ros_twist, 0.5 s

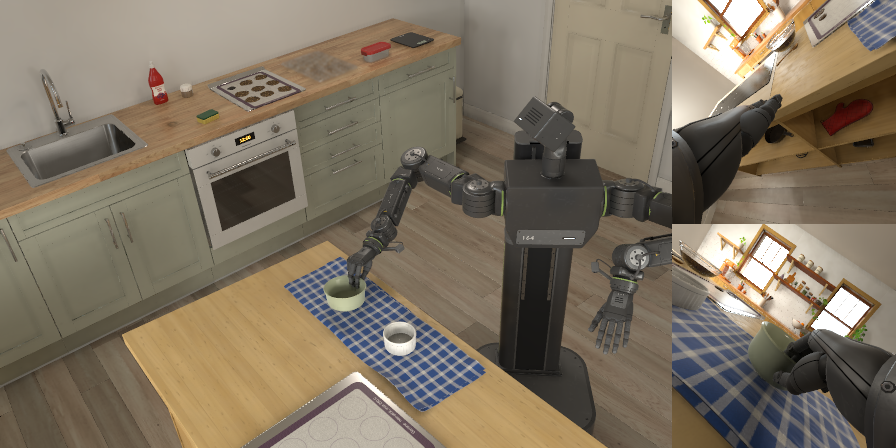R 269 -570 949, 53 -20 -83, 69 -46 55, 1, tips 14 37 103, 21 50 105, 4 50 105, -8 36 47, -18 35 43. L 509 98 1009, 8 -3 -100, -94 34 -9, 25, tips 46 -87 62, 23 -121 81, 3 -128 86, -15 -122 82, -34 -103 71. Camera 1780 -265 2217, -81 -19 -56, -16 98 -10

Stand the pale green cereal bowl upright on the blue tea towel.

right_twist: {linear: {x: 0.000, y: 0.001, z: 0.000}, angular: {x: 0.00, y: 0.05, z: 0.00}}
right_gripper: {position: 0.000}
right_thumb: {thumb_x: 0.000, thumb_y: -0.001, thumb_z: 0.002}
right_index: {index_x: 0.000, index_y: 0.000, index_z: 0.000}
right_middle: {middle_x: 0.000, middle_y: 0.000, middle_z: 0.000}
right_ring: {ring_x: 0.000, ring_y: 0.000, ring_z: 0.000}
right_little: {little_x: 0.000, little_y: 0.000, little_z: 0.000}
left_twist: {linear: {x: 0.000, y: 0.000, z: 0.000}, angular: {x: 0.00, y: 0.00, z: 0.00}}
left_gripper: {position: 0.026}
left_thumb: {thumb_x: 0.000, thumb_y: 0.000, thumb_z: 0.000}
left_index: {index_x: 0.000, index_y: 0.000, index_z: 0.000}
left_middle: {middle_x: 0.000, middle_y: 0.000, middle_z: 0.000}
left_ring: {ring_x: 0.000, ring_y: 0.000, ring_z: 0.000}
left_little: {little_x: 0.000, little_y: 0.000, little_z: 0.000}
